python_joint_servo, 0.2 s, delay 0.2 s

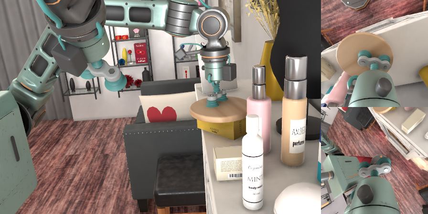R joints 154 37 64 87 60 -73 106, 456 -165 230, -4 62 -78, 87 -36 -33, 40. L joints 144 -5 7 68 -1 -75 -20, 631 158 65, 0 0 -100, 50 87 0, 0. Torso joints 768. Camera 607 -636 347, -14 93 -34, 99 11 -10
right.servo_j([2.679, 0.651, 1.113, 1.527, 1.050, -1.273, 1.852])
right.gripper.move(0.040)
left.servo_j([2.508, -0.094, 0.116, 1.192, -0.025, -1.311, -0.350])
left.gripper.move(0.000)
torso.move(0.768)

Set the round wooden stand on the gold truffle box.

right.servo_j([2.680, 0.650, 1.112, 1.526, 1.050, -1.274, 1.852])
left.servo_j([2.504, -0.093, 0.118, 1.185, -0.025, -1.322, -0.349])
left.gripper.move(0.040)
